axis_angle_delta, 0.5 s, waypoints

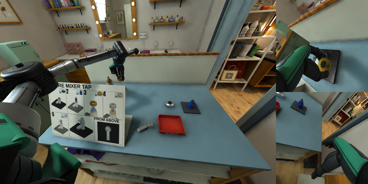R 381 -309 122, -1 -1 -100, 100 0 -1, 96, tips 15 -12 123, 21 106 124, 4 106 125, -13 107 122, -28 104 102. L 590 417 187, 1 1 -100, -48 -88 -1, 41, tips 15 -17 124, 24 -73 125, 6 -73 125, -10 -42 56, -22 -42 51. Base. Head 27 32. Camera 149 41 490, 69 38 -61, 45 -89 -5

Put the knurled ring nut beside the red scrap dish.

right position: 0.0 0.1 0.1; rotation: -0.35 -0.78 0.51 0.4; thumb: 0.0 0.0 0.0
left position: -1.3 -12.7 -0.8; rotation: -0.09 0.15 -0.99 4.0; gripper: 2.7; thumb: 0.2 -2.3 -0.5; index: -0.1 1.0 -0.2; middle: 0.0 1.0 -0.3; ring: 0.0 0.1 0.1; little: 0.1 0.1 0.1
base: 0.0 0.0 0.0
